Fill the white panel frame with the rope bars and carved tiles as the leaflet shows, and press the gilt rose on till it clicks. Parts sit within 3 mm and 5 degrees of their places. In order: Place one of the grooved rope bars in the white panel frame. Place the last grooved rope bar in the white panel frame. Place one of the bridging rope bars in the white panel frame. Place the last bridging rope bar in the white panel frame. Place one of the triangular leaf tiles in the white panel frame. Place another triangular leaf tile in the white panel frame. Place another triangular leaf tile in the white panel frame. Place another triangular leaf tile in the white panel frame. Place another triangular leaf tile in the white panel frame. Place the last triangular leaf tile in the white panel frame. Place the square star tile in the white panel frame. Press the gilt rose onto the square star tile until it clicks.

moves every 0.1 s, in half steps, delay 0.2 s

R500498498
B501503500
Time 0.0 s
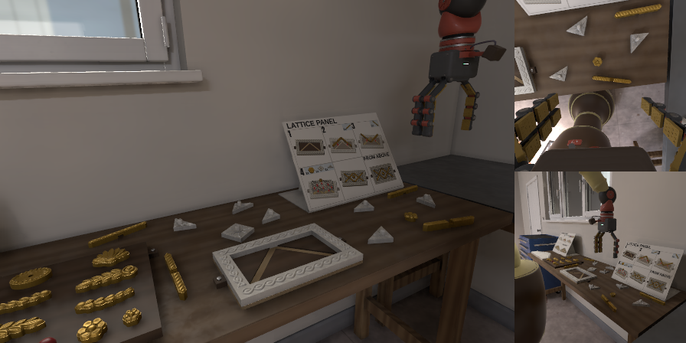C516 R608530412500600499594500535132e615389335

B504512500
R498496498 B507524500
B510536500
B513546500
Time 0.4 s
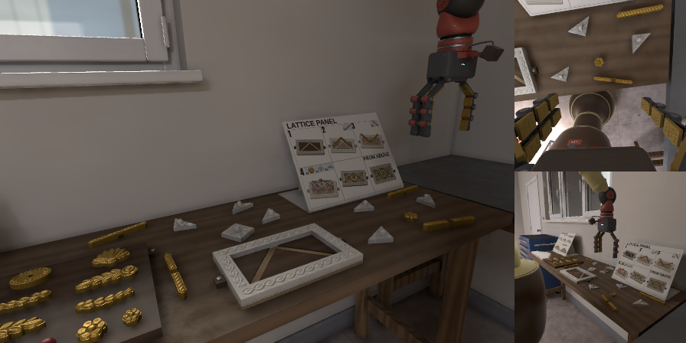C516 R606530412500600499594500535132e613389336

B516554500
B517559500
B518562499
B518562499
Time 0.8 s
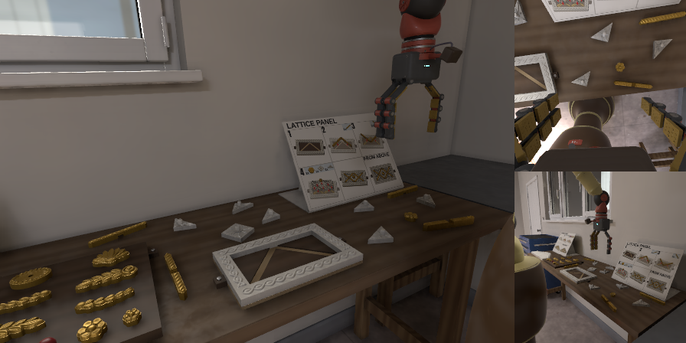C516 R583530410500600499594500535132e593389334

B517560500
B515555500
B513547500
B511537500
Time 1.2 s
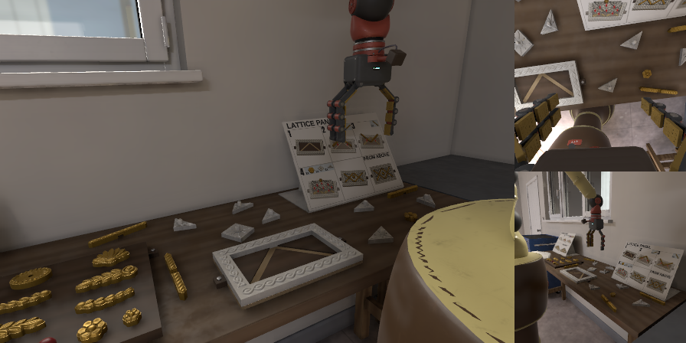C516 R556530408500600499594500535132e566389332

B508526500
B504513500
hold
hold
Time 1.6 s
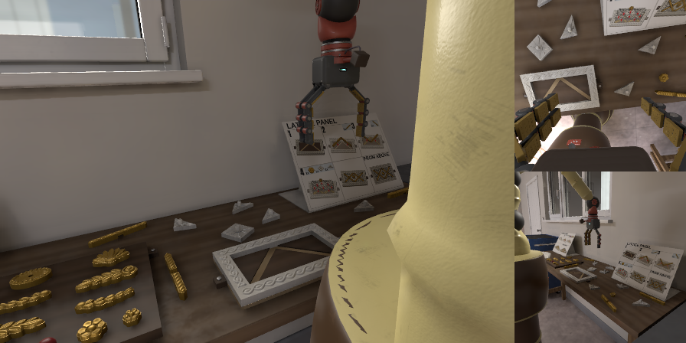C516 R541530407501600499594500535132e548389330

hold
hold
hold
hold
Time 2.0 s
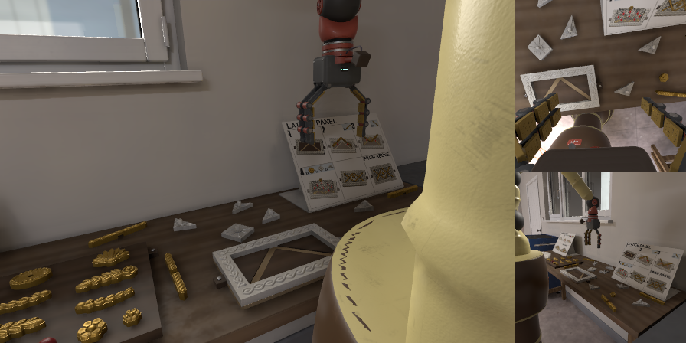C516 R542530407500600499594500535132e548389330

hold
hold
R502502498
R500512498e498518508
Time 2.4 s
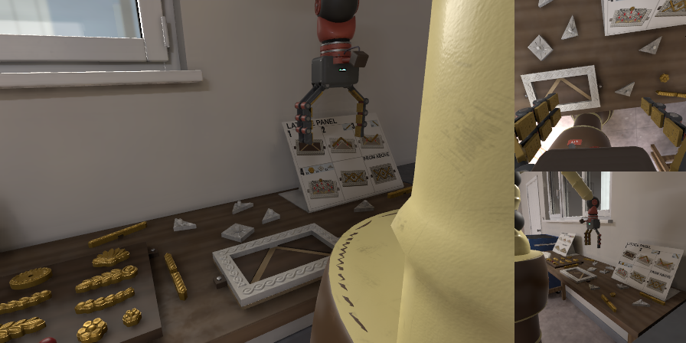C516 R542530407500600499594500535132e548389330

R500526498e499534506
R501540496e499544506
R500550498e497548512
R500548498e497548512
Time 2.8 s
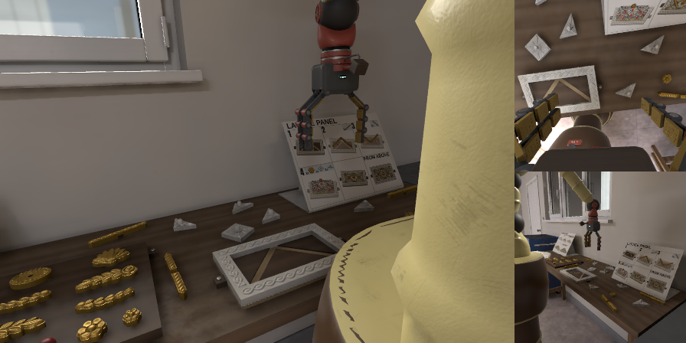C516 R542536407500600499594500535132e548394331

R500542498e498546508
R500536498e499542504
R500536498e499542506
R502534498e499542506
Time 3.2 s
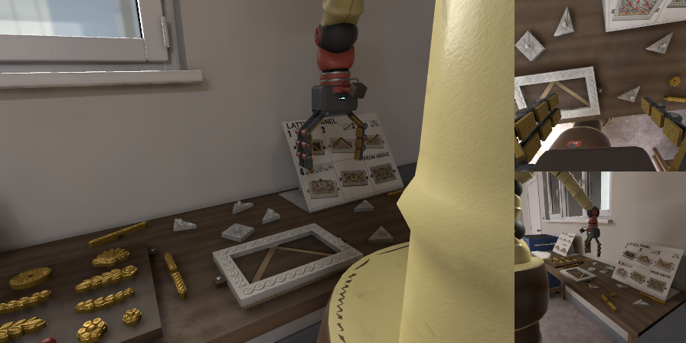C516 R542546407500600499594500535132e548404332

R502536498e499542506
R500536498e499542504
R500536498e499544506
R500532498e500542502
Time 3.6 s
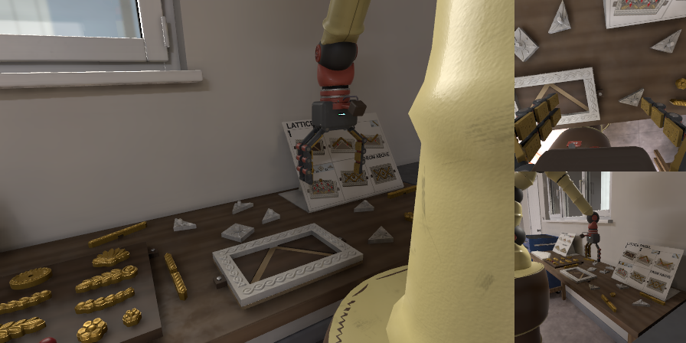C516 R542554407500600499594500535132e548412332

R500522498e500536498
hold
hold
hold
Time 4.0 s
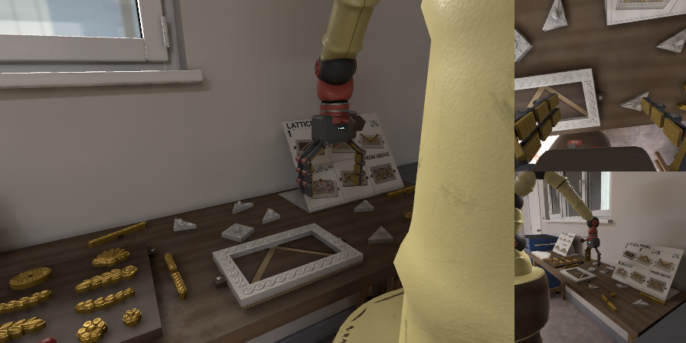C516 R542560407500600499594500535132e548418331

hold
hold
R518502500500496500460
R539506500500492500460
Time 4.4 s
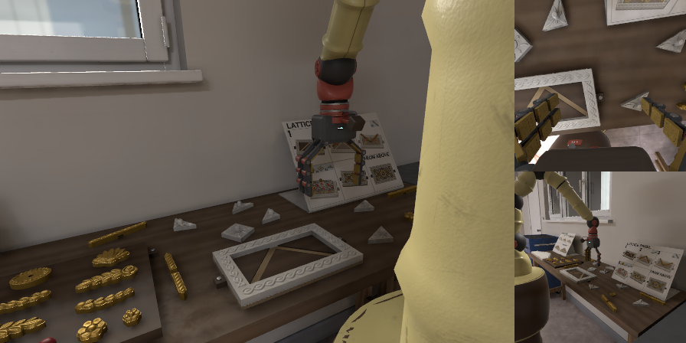C516 R542560407500600499594500535132e548419331

R555510502500482500460
R563510503502472500500
R567512504502466498500
R565512504500464498460
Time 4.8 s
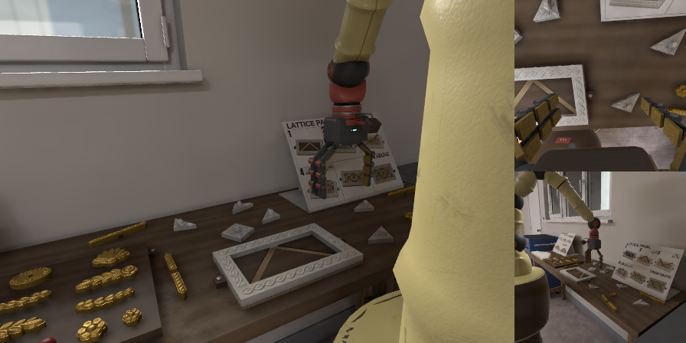C516 R550561408500600499590501544131e551419332

R563512503500464498460
R563512503500464498460
R563510503500464498460
R563510503500464498460
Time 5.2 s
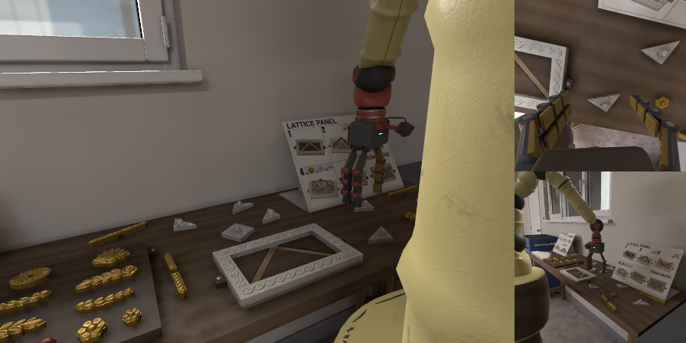C516 R564565409499600500575501566099e556421335

R563512501502464498460
R563512503502464498460
R563510503500464498463
R563510503500464498500
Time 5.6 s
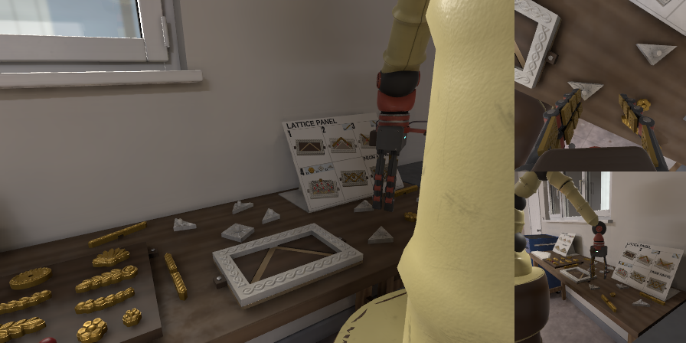C516 R579568410499600500551500586058e563423338

R563510503500464498500
R563510503500464498500
R561510503500462498500
R561510503500462498500
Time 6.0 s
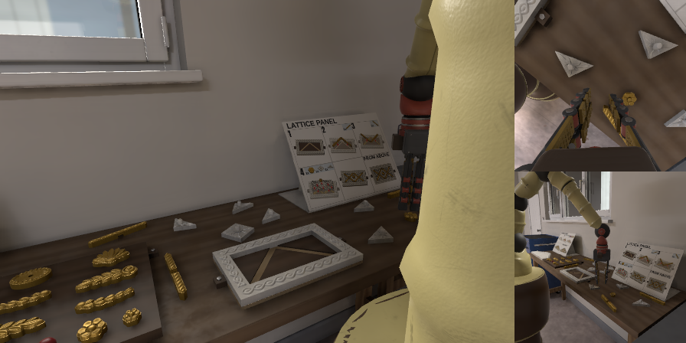C516 R592571411499600500529501596030e568426341

R561510503500464498500
R561510503502464498500
R563510501502464498500
R563510501500468498500
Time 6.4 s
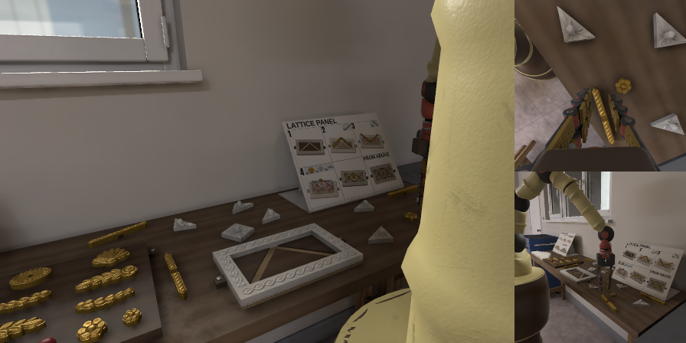C516 R605574413499600500501500600030e575429345

R555510502500478498500
R542506503500488498500
R523502499
hold
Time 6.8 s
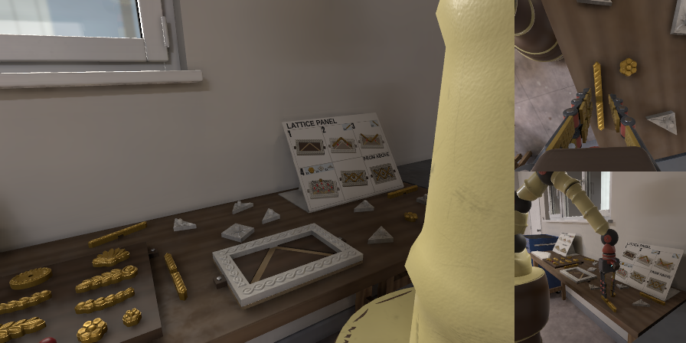C516 R618577414499600500481500598030e582433347

R498496498
hold
hold
hold
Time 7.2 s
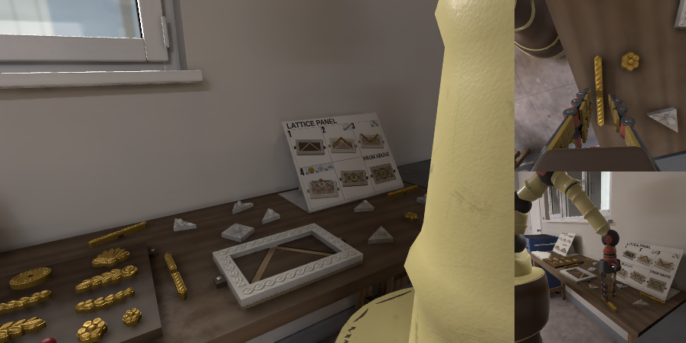C516 R620577414500600500480500598030e583434348

R499496496
R497494495
hold
hold
hold
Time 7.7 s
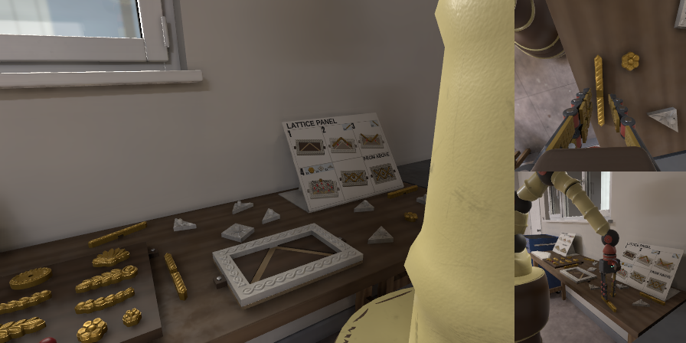C516 R620576414500600500480500598030e583433348

R498506498
R497514495
R497526495
R497532497
R498530498
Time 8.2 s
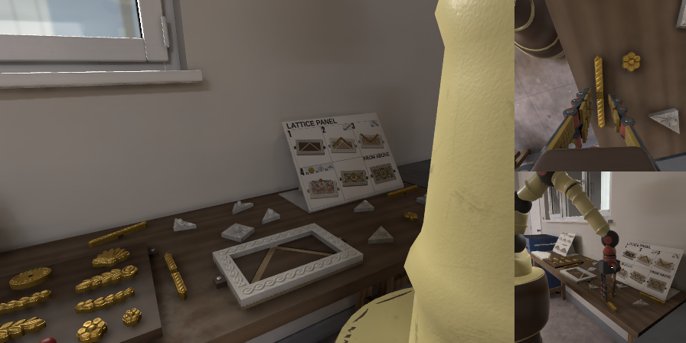C516 R619578413500600500480500598030e583434348

R498518498
R498508498
hold
hold
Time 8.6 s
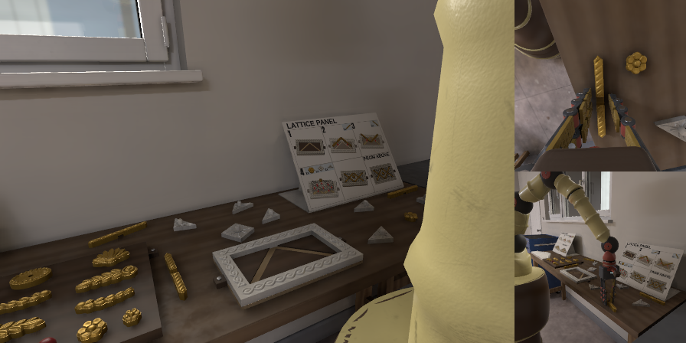C516 R619585413500600500480500598030e585437351

hold
R500496498500500500470
hold
hold
hold
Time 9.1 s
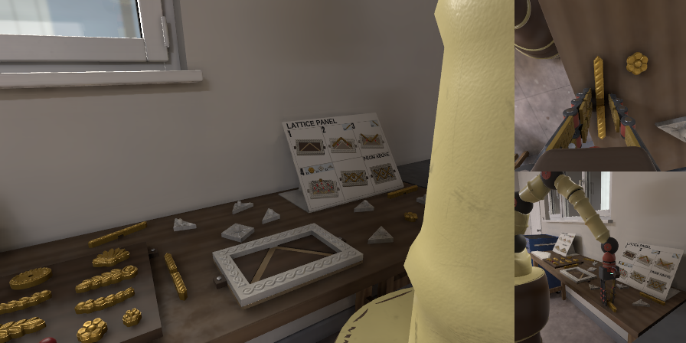C516 R619585413500600500480500598030e585438351

hold
hold
hold
hold
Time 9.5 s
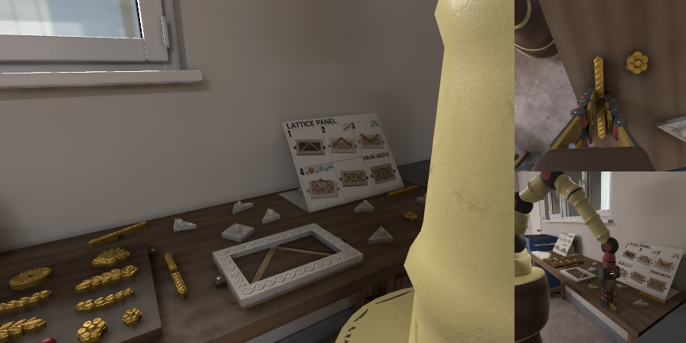C516 R619585413500600500480500598014e585438352

R498486498
R498470498
R487450495
R468436489500502500500
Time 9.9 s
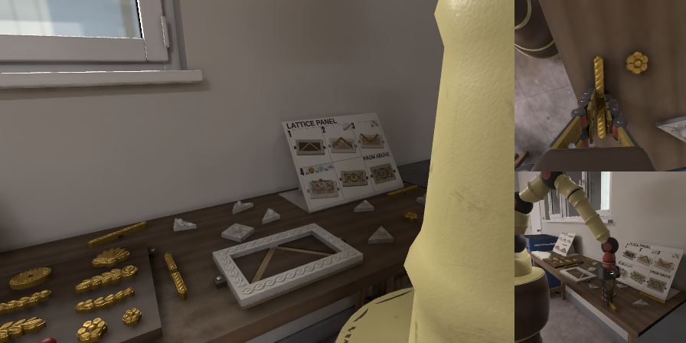C516 R619584413500600500480500598013e584436350

R442440483500508500500
R417460476500514500500
R402480472500516500500
R396492471500516502500
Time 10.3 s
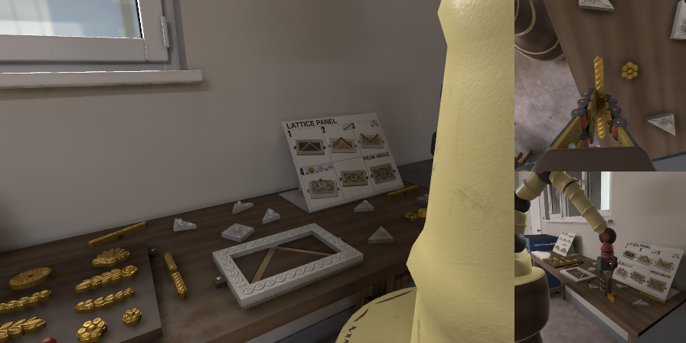C516 R613574412500600500483500599013e579430344

R396496471500518502500
R396498471500518502500
R396498471500518502500
R396498471499518504500
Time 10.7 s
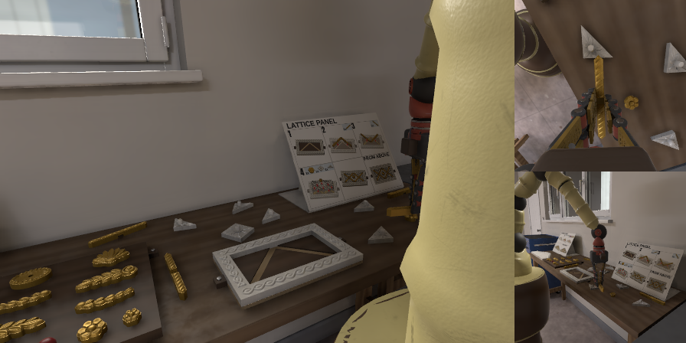C516 R588571405501600500497500600013e565424337

R396498471499518504500
R396498471500518502500
R396498471500518502500
R394498469501518504500
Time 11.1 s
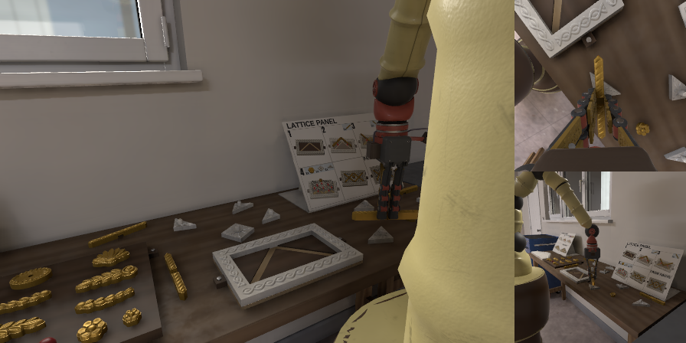C516 R566571400501600500511500599013e556421332

R396498471501518506500
R396498471500516508500
R397502474500516510500
R400508472502516511500
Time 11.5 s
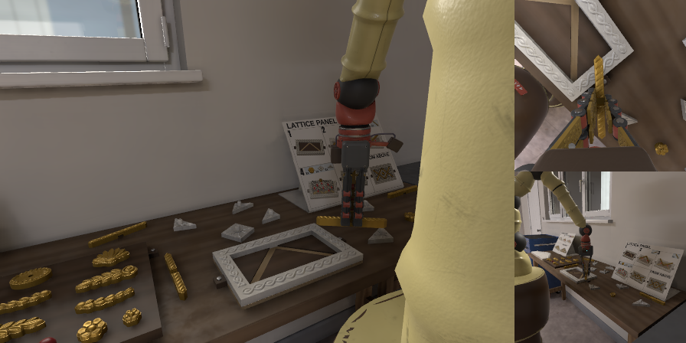C516 R546571394501600501522499597013e550420328

R417516478502512509500
R446522484
R475520493
R492508498
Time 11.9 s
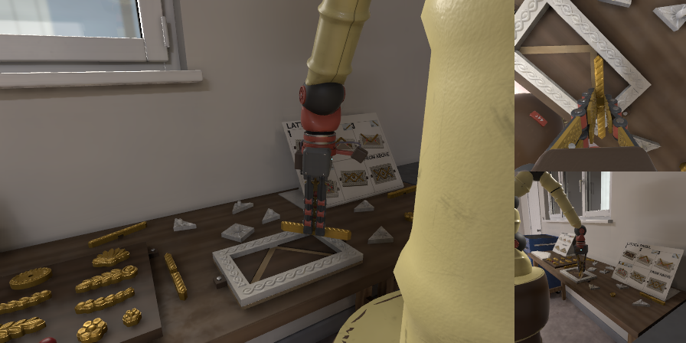C516 R526573389496600502533499595013e543420326

hold
hold
R502498498
hold
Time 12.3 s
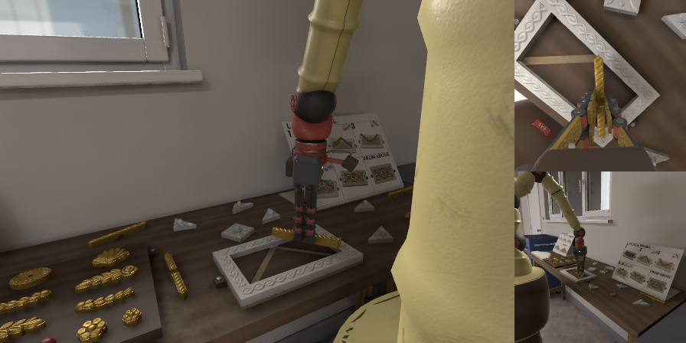C516 R522576388495600502533500594013e542421328

hold
R504498501
hold
hold
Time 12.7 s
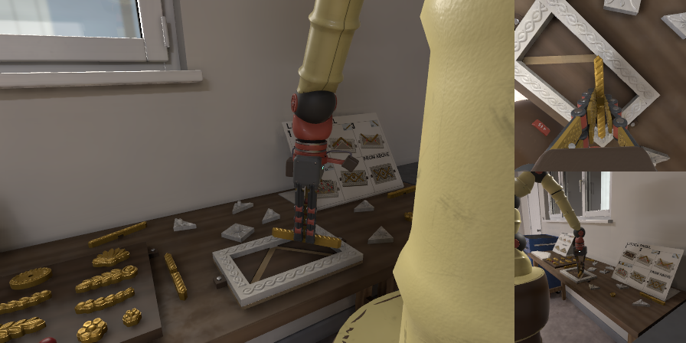C516 R522576388495600502533500594013e542421328

hold
R502504498
R503512497
R503514497
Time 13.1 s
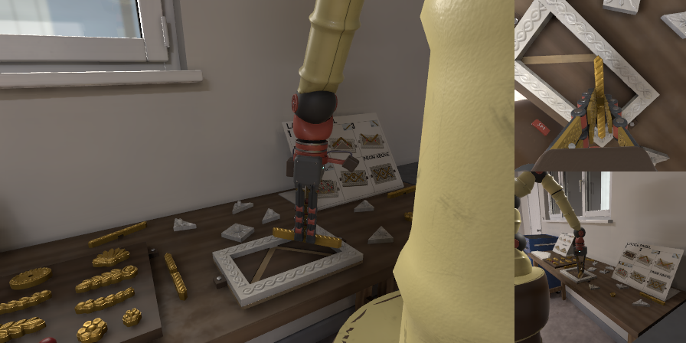C516 R522577388495600502533500594013e542421329

R502508498
R504504499
R507502497
R505502497498500498500
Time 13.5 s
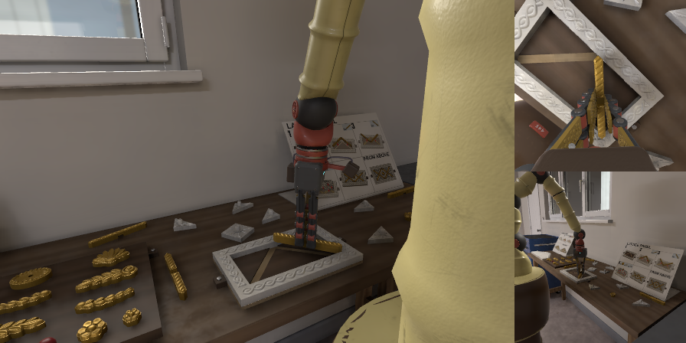C516 R523580388495600502533500594013e541423331

R502504500497500493500
R500508500
R498510500499500496500
R500508500
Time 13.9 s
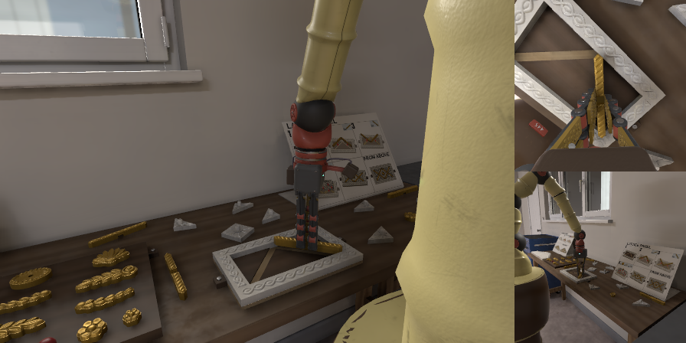C516 R523581388498600501533500594013e540423332

R500506500500500498500
R500506500
R500504500
hold
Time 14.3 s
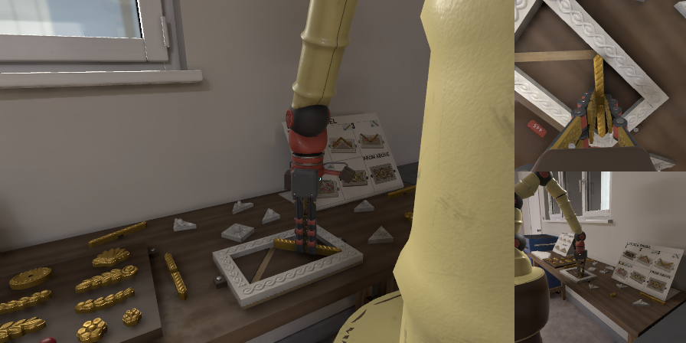C516 R523583388500600500533500594013e539425334

hold
R502496498500500500500
hold
R500498498500500500517
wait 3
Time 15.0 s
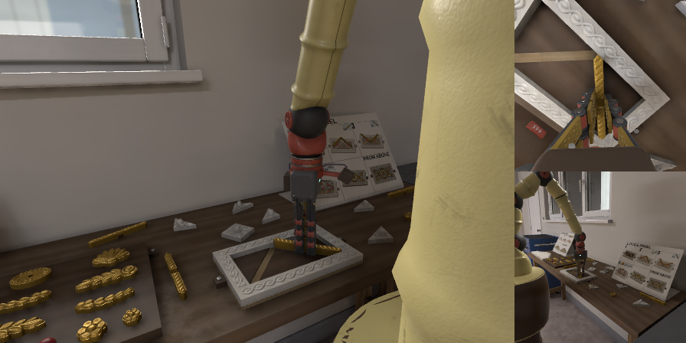C516 R523584388500600500533500594013e538425335

hold
R502498498
R502498498
hold
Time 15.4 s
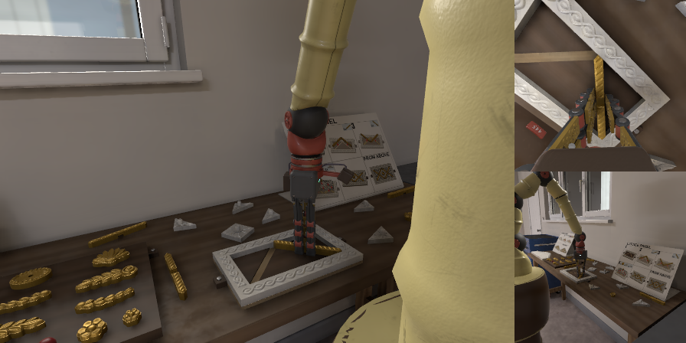C516 R523584388500600500533500594026e538425335

R500490498
R501474496
R491458496500504500500
R471448492500508500500
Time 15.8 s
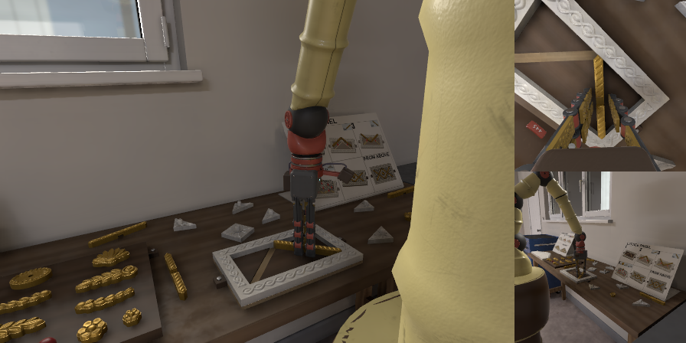C516 R522583388500600500533500594030e539424333

R446454486500514500500
R420470481500524500500
R406484480500530500500
R402492479498530502500
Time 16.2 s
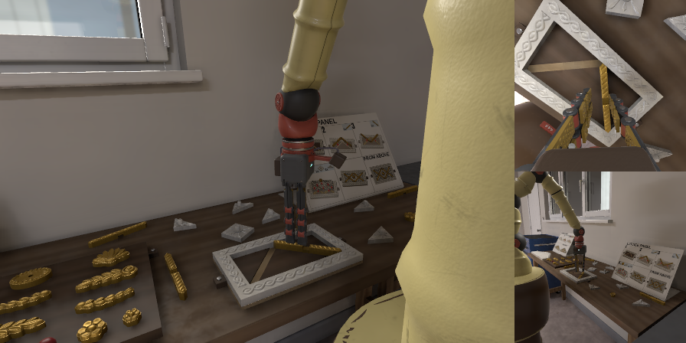C516 R514573386500600501541499591030e536420326

R403496477497530503500
R403498477499532504500
R403498477500532502500
R403498477500530502500
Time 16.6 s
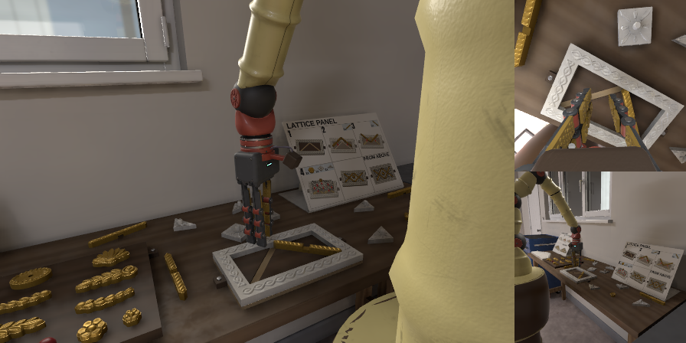C516 R493572382501600500560499580030e527422326

R401498476499530504500
R403498477499532504500
R405502477499530504500
R409508478500528502500
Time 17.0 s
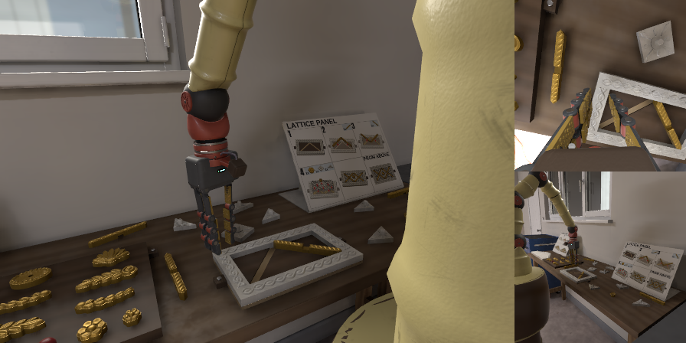C516 R474572377501600501575499566030e520424326

R424514483500522502500
R451520489499512504500
R479518493
R495508497500502502500
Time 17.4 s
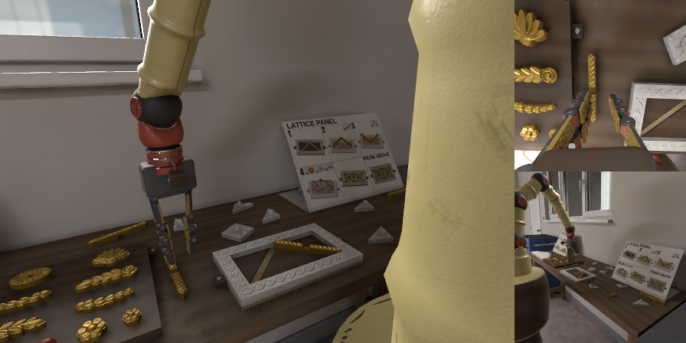C516 R455575373502600501587498550030e509428326

hold
R502496500500500502500
hold
hold
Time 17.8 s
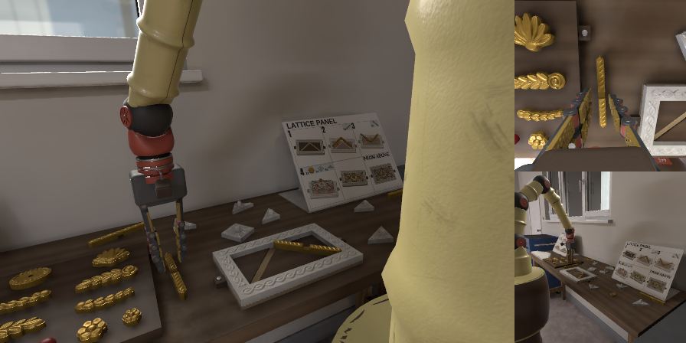C516 R451577372501600500588499547030e506430327

R504504499
R504512499
R506524501
R506532501
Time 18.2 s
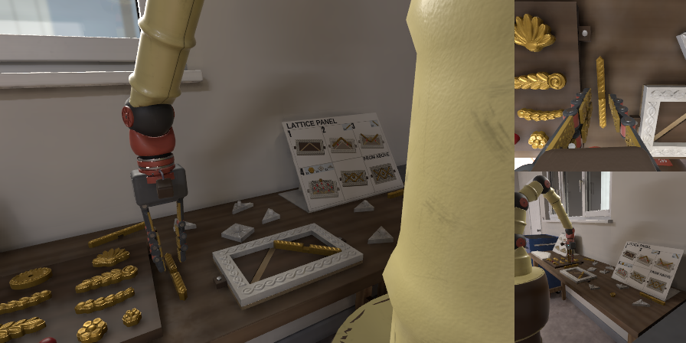C516 R451578373500600500588500548030e506430328

R504528499
R502518498
R502506498
hold
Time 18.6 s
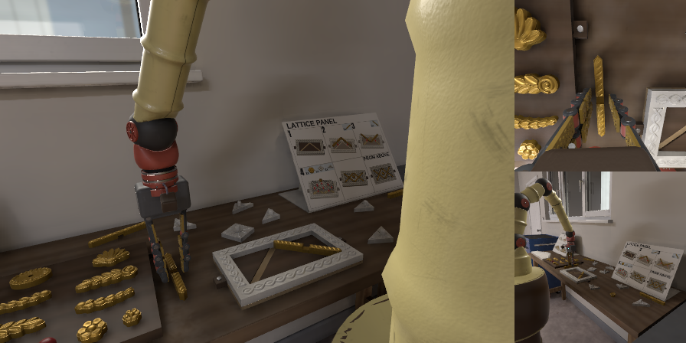C516 R452585373500600500588500548030e503433330

hold
hold
hold
hold
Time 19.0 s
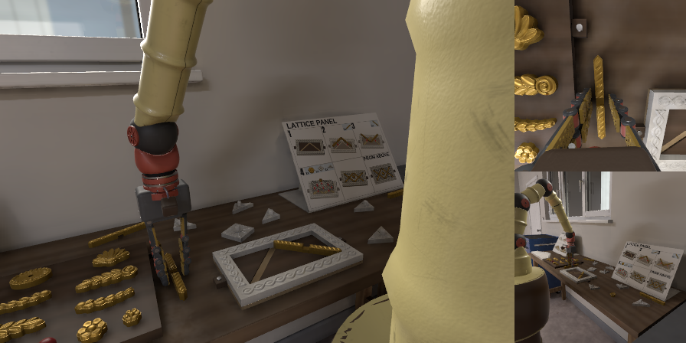C516 R452585373500600500588500548030e503434331

hold
R502494498
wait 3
R502498500500500500470
hold
R502496498
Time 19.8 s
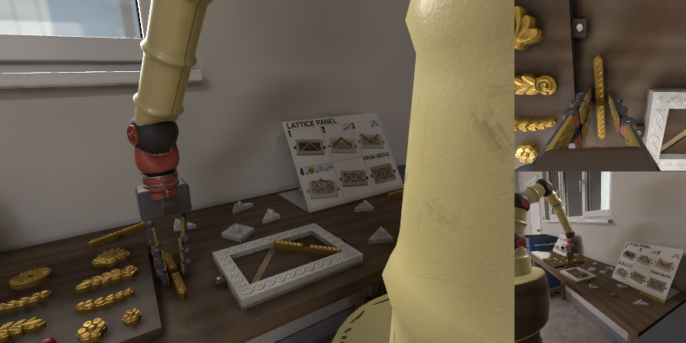C516 R452585373500600500588500548030e503434330

hold
hold
hold
hold
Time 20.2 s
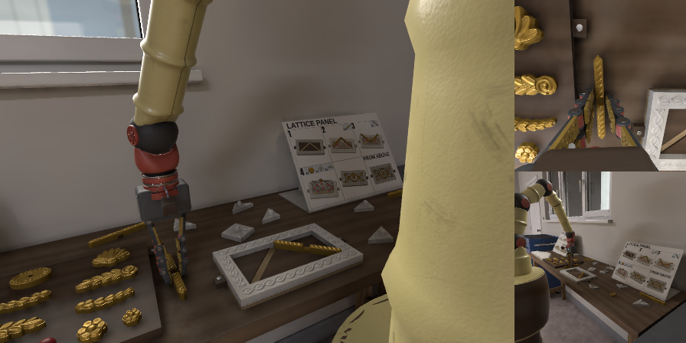C516 R452585373500600500588500548016e503434330

hold
R502486498
R502468498
R512450501502506500500
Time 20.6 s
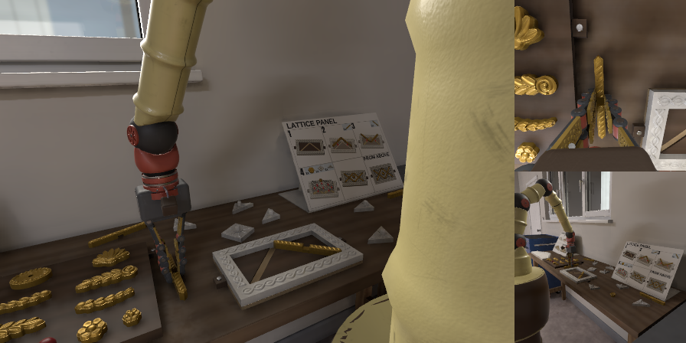C516 R452585373500600500588500548014e504433330

R531438501502516500500
R551444503500526502500
R563462503500534502500
R569480505502538500500
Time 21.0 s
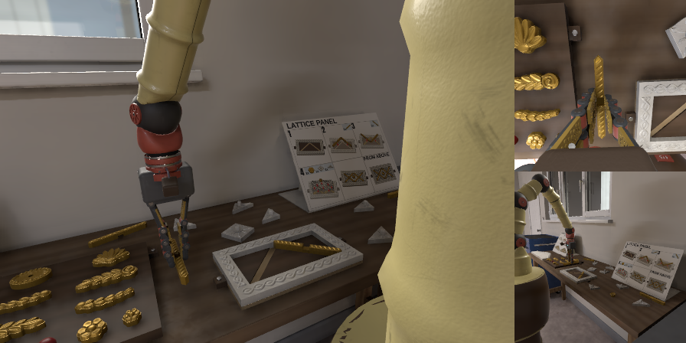C516 R456575373499600501591500541013e509428326

R571490505502538498500
R573496504502538498500
R575498504502538498500
R574498506504538499500
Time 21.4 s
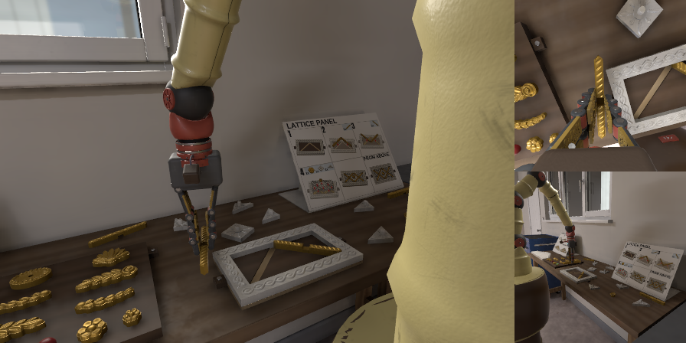C516 R472571374499600502599501510013e521422322

R572498506504538499500
R573502504502538498500
R571508503502536498500
R561516503502530498500
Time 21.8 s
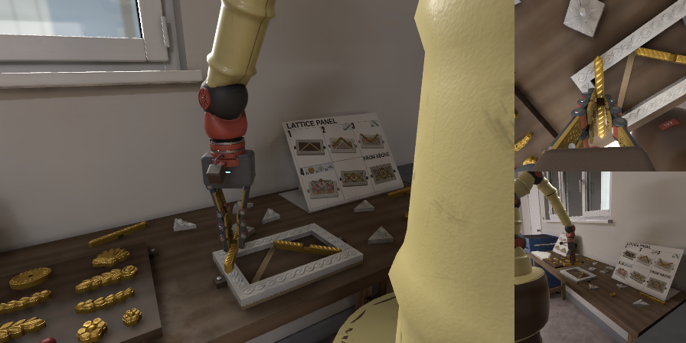C516 R486571375500600505599501485013e527421321

R542524503502518498500
R524522501500508498500
R510512500e490504518
hold
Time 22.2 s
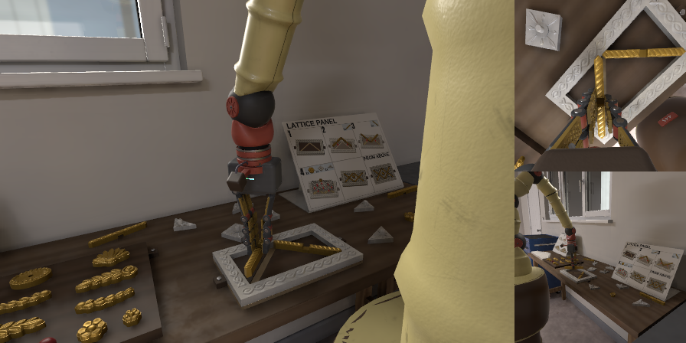C516 R497576376501600505595501467013e531421321

hold
hold
R504500501502500498500
R506506501
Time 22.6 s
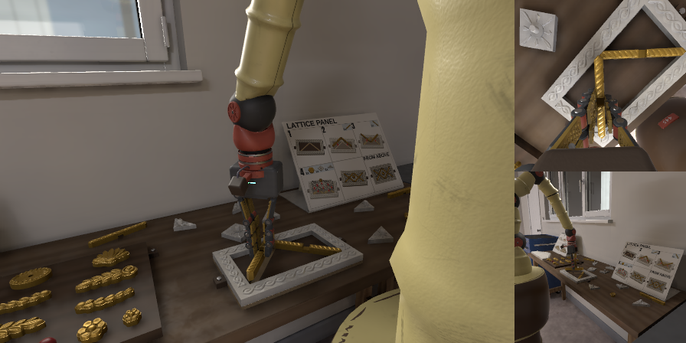C516 R498577376502600505594500467013e530421323

R504508501
R502508498
R501504494
R502502492
